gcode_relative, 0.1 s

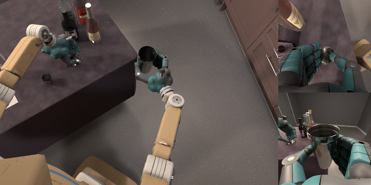R 728 92 193, 53 82 -21, 84 -54 0, 69, tips 0 -51 180, 43 44 184, 14 44 184, -14 44 184, -43 44 184. L 591 476 87, 27 -22 -94, -64 -77 0, 30, tips 0 31 180, 43 -25 183, 14 -25 183, -14 -25 183, -43 -25 183. Camera 202 -123 1225, 33 15 -93, 52 -85 5

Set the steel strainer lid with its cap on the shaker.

T1 G91 G1 X0.0 Y0.0 Z0.0 A0.0 B0.0 C0.0 S54.2
T2 G91 G1 X-0.2 Y0.1 Z1.0 A0.0 B0.0 C0.0 S15.1
